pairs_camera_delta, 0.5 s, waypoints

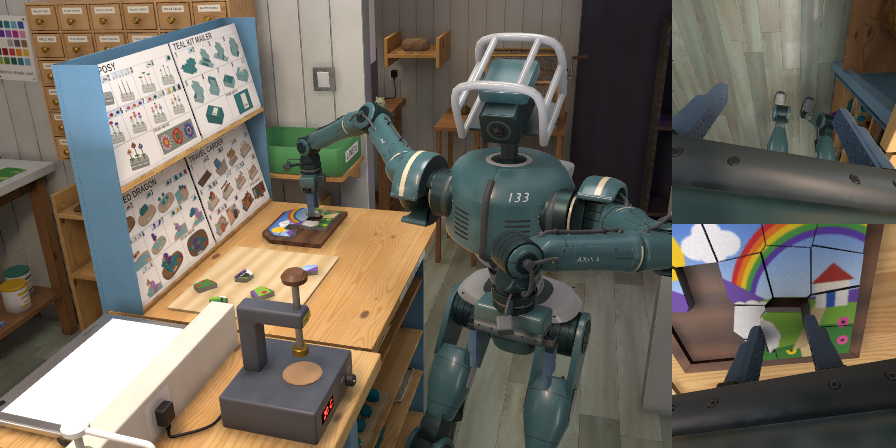R -72 -52 2238, 6 92 39, 22 -39 89, 42. L 283 237 1133, 5 92 39, -82 -18 54, 110. Base. Camera 886, -5 -92 -39

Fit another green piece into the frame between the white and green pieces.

R: position x=+0 y=+2 z=+7 rotation rx=+0.5 ry=+0.9 rz=+0.3 grip=-2 | L: position x=+0 y=+0 z=+0 | base forward=+0 left=+0 turn_left=+0.0
